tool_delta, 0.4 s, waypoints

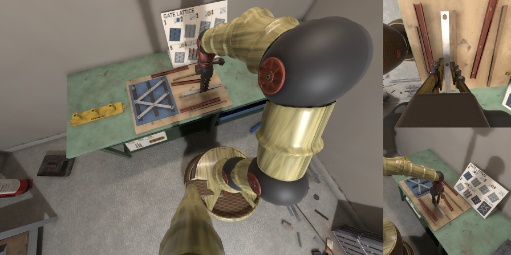R 67 618 492, 1 100 2, -28 -2 96, 18. Base. Camera 714, 0 93 36, 100 0 0

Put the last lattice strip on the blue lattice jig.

R650558478501501524493 B500500500
